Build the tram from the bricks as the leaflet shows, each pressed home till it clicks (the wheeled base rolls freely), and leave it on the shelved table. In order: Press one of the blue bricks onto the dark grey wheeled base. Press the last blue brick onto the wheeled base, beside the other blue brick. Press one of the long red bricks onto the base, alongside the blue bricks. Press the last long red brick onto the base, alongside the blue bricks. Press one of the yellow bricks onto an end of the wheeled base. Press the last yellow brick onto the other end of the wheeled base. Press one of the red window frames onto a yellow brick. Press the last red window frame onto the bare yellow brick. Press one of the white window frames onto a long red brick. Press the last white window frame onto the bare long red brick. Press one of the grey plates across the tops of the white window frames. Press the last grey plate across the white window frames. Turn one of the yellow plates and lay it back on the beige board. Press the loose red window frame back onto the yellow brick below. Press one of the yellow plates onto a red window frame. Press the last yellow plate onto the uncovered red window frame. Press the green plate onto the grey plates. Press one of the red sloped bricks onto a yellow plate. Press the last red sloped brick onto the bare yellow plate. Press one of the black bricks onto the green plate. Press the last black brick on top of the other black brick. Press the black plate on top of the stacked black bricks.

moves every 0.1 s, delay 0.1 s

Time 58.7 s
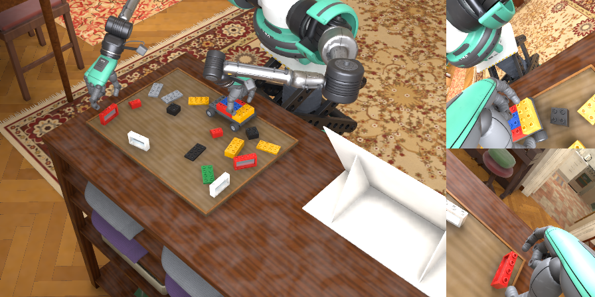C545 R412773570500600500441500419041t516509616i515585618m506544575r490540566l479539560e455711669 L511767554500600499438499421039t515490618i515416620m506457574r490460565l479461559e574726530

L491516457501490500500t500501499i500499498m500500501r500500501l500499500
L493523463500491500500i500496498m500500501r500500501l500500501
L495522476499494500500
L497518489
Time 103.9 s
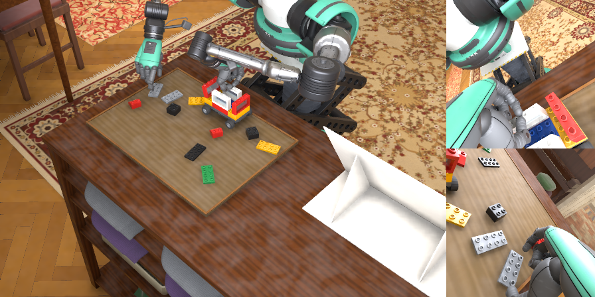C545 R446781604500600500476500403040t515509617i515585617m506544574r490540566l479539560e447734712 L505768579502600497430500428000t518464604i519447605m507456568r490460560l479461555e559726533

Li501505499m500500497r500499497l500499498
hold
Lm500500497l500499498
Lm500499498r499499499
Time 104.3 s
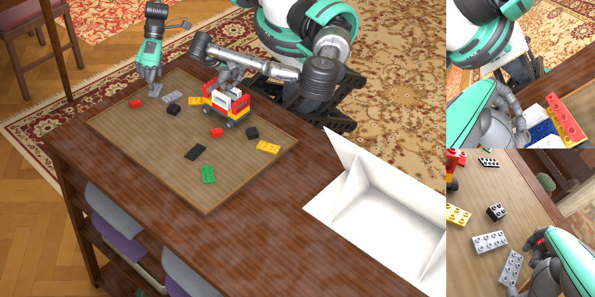C545 R446781604500600500476500403040t515509617i515585617m506544574r490540566l479539560e447734712 L505768579502600497430500428000t519463604i520446605m507456565r491459558l479460553e559726533

R499505498 L500508498t500497499i500503499m500500499
R498512497500499500500 L500502498t500499500i500501500m500500501r500500501l500500501
R498516496 L499498498t500501500i500499500r501501501
R499515498 L499498499t500502500i500498500
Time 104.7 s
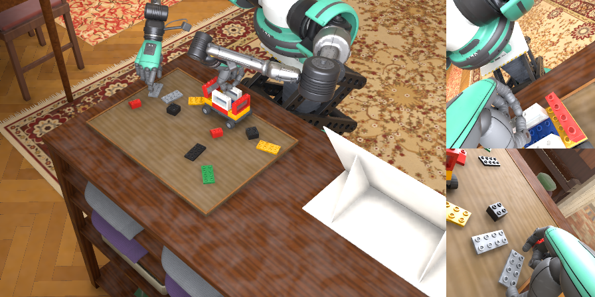C545 R445783603500600500477500403040t515509617i515585617m506544574r490540566l479539560e447735711 L505768578503600497430500428000t518463604i519446605m507456564r490459557l479459552e559727533

R500511500e500498499 L500497500t500503500i500497500m500500501
R501507501 L501495501e499492502
R501504500t501504493i501495493 L500494501t500501501i500497501m500501503r500500502l500500502
R500505500t501505492 L500495500t500501502i499496502m500501505l500501504
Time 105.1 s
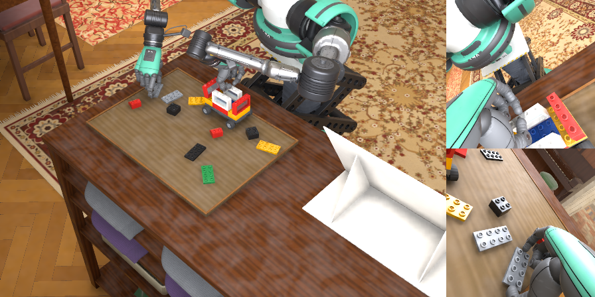C545 R445787603500600500477500403040t514509616i515585617m506544574r490540566l479539560e447736711 L505766578503600497430500429001t518466604i519443605m507456565r491459558l478460552e559725533

Rt500503497i500499501 L500497500t499501502m500500506r499499504
R500503500t500503504i500497504m500500499r500500499l500500499 L500496500m500500506r499500504l500500503
Rt500503505i500495504m500500497r500500497l500500497 L500496500t499501501i499499501r499500504l500500502
Lr500500502
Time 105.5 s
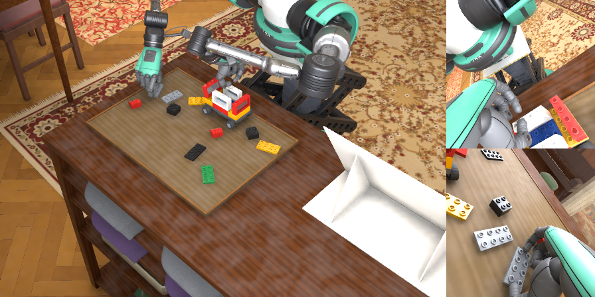C545 R445788602500600499477499403035t515513613i515582615m506544573r490540565l478539559e447736711 L505763578503600497430500429004t518467606i518439607m507457572r490459563l478460557e559724533

Rt501504499i501495498m500500497r500500497l501500497 Li500499500r500500502l500500502
Rt501505498i501494497m500500497r500500497l501501498 Lm499500501r500500502
Rt501506498m500500497l501501498 Ll501500501
R500506501
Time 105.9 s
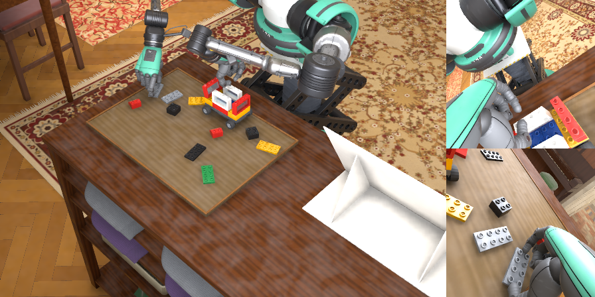C545 R445788602500600500477500403035t515513613i515581614m506544570r490540562l479539556e447736711 L505763578503600497430500429005t517467606i518439607m506457574r490459565l478460559e559724533

Rt501508499i501492498m500500497r500501498l500501498
L500498500t500506501i499495500l500501500
Rt500509499i501490498m500500497r500501497l500501498 L500492499t499510500i498489500
R500504501 L501490497500496500500t497515500i498485500
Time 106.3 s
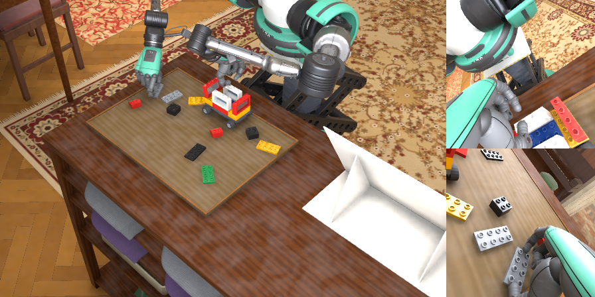C545 R445788602500600500477500403035t515513612i515581613m507544566r490541559l479541553e447736711 L505762578503600497430500429010t517471607i518435607m506457574r490459566l479461559e559724533

R500501501m500501498r500501498l500501498 L504494493500491500500t498513505i498484507
R500496500 L507498489500486501500t499513509i499490509
R501488500 L509500487500482501500i499494507
R507480497500502500500t501510499m500500499r499501499 L510499485500481501500t499505504i499497503e530500495
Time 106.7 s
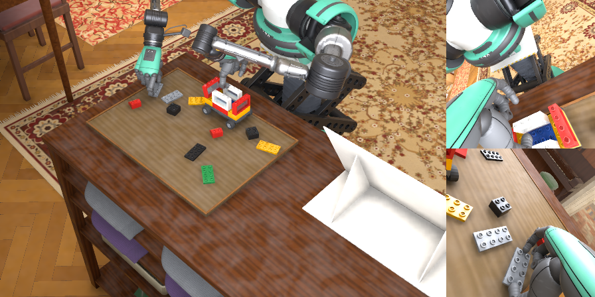C545 R445787602500600500477500403035t515513612i515581613m507545564r490542557l478542551e447736711 L507759575502600497442499418036t515488614i515418615m506457574r490459566l478461559e564724532

R519476491500505500500 L511499485500481501500t500502501i500498501e529499497
R531474486500508500500 L510499486500481500500
R539473482500511500500 L510499486500481500500
R543476480500512500500 L510501485500481501500
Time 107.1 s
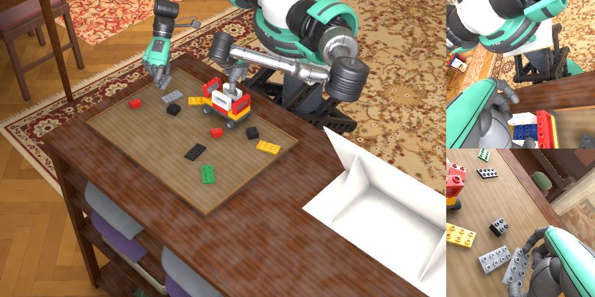C545 R454775598500600500468500405035t515513612i515581613m507545563r490543556l478542551e446731707 L511758568502600498468499405040t515491616i515415617m506457574r490459566l478461559e577725530

R544476479500512500500e502475462 L510501485500481501500
R544477479500512500500e506473458 L510500485500481500500
R544478480500512500500e510473456 L510500486500481501500
R544482480500513500500 L510501486500481501500
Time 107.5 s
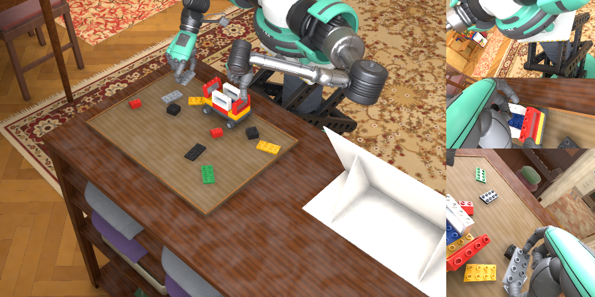C545 R473764588500600500452500412035t515513612i515581613m507545563r490543556l478542551e447722690 L515757562502600498497498400040t515491616i515415617m506457574r490459566l478461559e589727530

R545489479500513500500 L510501485500481500500
R545495479499512500500 L510502485500481501500
R541500481499511500500 L510505486500481501500
R532503485499509500500e523487466 L510507486500481500500
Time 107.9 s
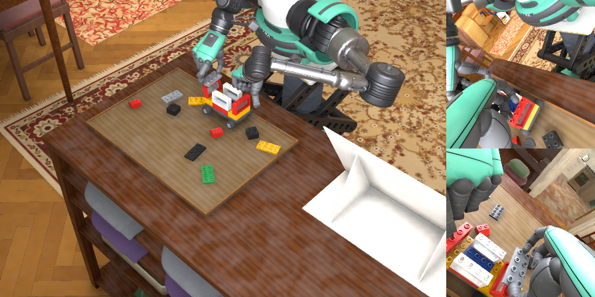C545 R492760579499600499436499423035t515513612i515581613m507545563r490543556l478542551e454713669 L519758555501600499526499404040t515491616i515415617m506457574r490459566l478461559e601731532

R517508492500505500500e513493482 L510508486500481500500
R505508497 L509510486500481501500
R500505500 L509514487500481501500
R500503501 L509517486500481500500
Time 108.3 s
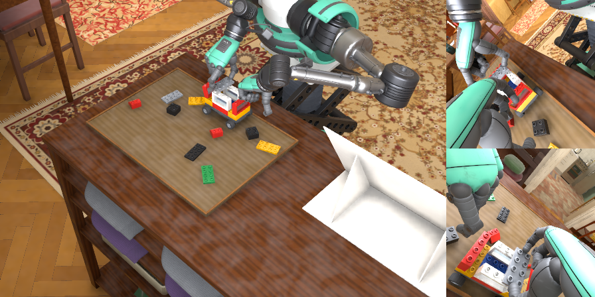C545 R499762576499600499431499428035t515513612i515581613m507545563r490543556l478542551e460711659 L524763548500600499556499417040t515491616i515415617m506457574r490459566l478461559e614736537

L510519486500481500500
L510520486501481500500
L510521486500481501500e520511516
L510521486500481501500e519511516
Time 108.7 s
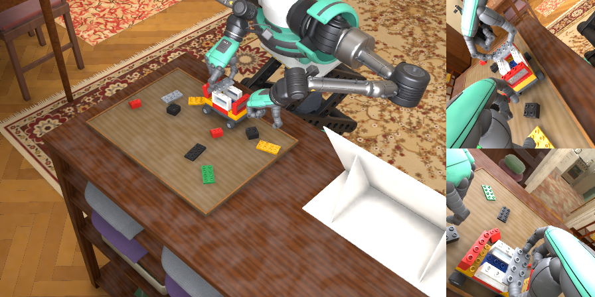C545 R499762576499600499431499427035t515513612i515581613m507545563r490543556l478542551e459711659 L528771542500600500578500437040t515491616i515415617m506457574r490459566l478461559e624741543

L509521487500482500500e517509514
L507519490500486500500e513506511
R500501500500501500500 L504517494500492500500e507504506
L502512498
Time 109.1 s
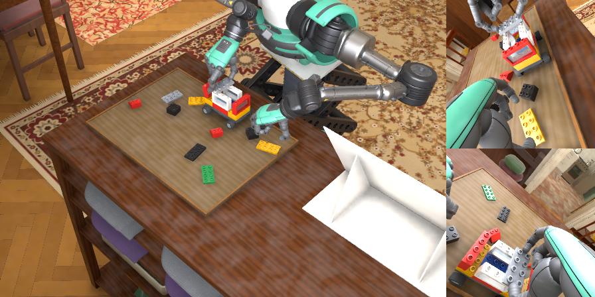C545 R499762576499600499431499428035t515513612i515581613m507545563r490543556l478542551e459712659 L531778537500600500589500454040t515491616i515415617m506457574r490459566l478461559e629743548

hold
hold
hold
R499503500498499496500 L500501500
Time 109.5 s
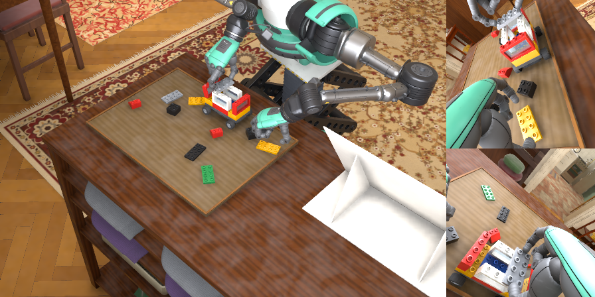C545 R499762576499600499431499428035t515513612i515581613m507545563r490543556l478542551e459712659 L531780537500600500589500455040t515491616i515415617m506457574r490459566l478461559e630744549

R498504499497498492500
R498504499498499494500
R499505499
R500505500
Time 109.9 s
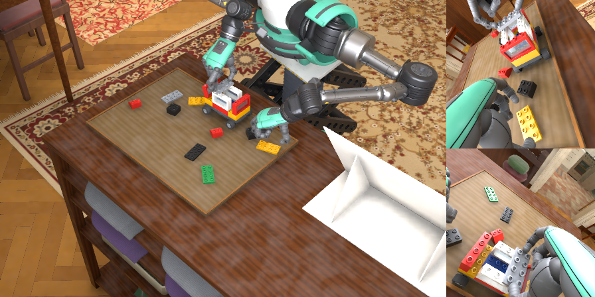C545 R498763575507600496432502427035t515513612i515581613m507545563r490543556l478542551e457715661 L531780537500600500589500455040t515491616i515415617m506457574r490459566l478461559e630744549

R501506500e500497502
hold
hold
hold
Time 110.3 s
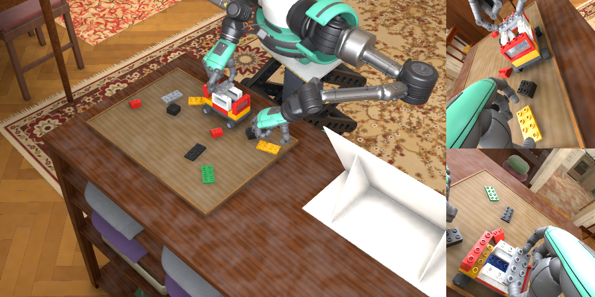C545 R498764575506600496432501427035t515513612i515581613m507545563r490543556l478542551e457714661 L531780537500600500589500455040t515491616i515415617m506457574r490459566l478461559e630743549

hold
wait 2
Rt500512497i502487497
R500504500t500520495i503480494m500500501
R500507500t501525493i504475492
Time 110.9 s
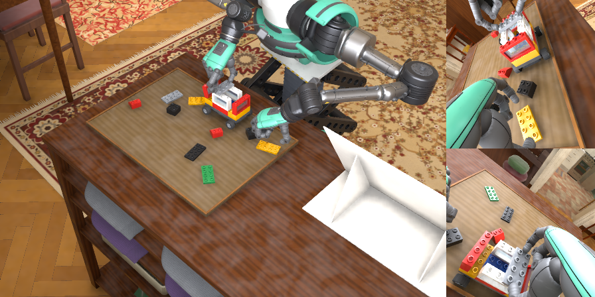C545 R498764575506600496432501427035t516513612i515581613m507545563r490543556l478542551e457714661 L531780537500600500589500455040t515491616i515415617m506457574r490459566l478461559e630743549

R500510500
R500511500m500500499
R500511500
R499512501
